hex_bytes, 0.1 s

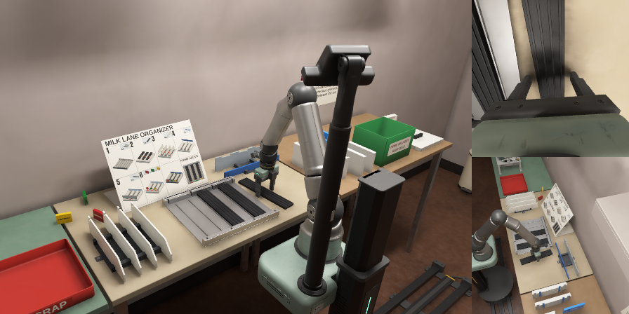R 171 901 1476, 0 100 0, 72 0 69, 80. Base. Camera 917, 2 45 89, 100 -5 0

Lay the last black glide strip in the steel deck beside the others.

800806801800800800A21800800800
